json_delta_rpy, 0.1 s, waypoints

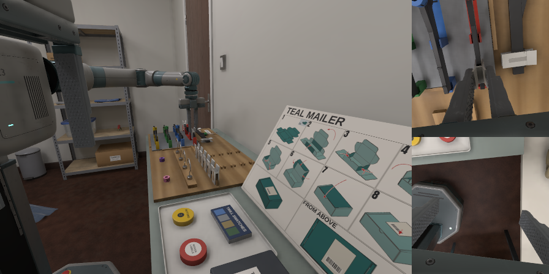R 457 -392 277, 0 0 -100, 0 -100 0, 128. L 594 421 91, 0 0 -100, 97 25 0, 19. Base. Camera 612 -589 352, 5 96 -29, 100 -6 -3

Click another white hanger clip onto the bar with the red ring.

{"right": {"position": {"x": 0.0, "y": -0.7, "z": -0.3}, "rotation": {"roll": 0.0, "pitch": -0.1, "yaw": 0.0}}, "left": {"position": {"x": 0.0, "y": 0.5, "z": -12.0}, "rotation": {"roll": -0.3, "pitch": -0.3, "yaw": -0.6}, "grip": 0.00}, "base": {"forward": 0.0, "left": -0.1, "turn_left": 0.0}}
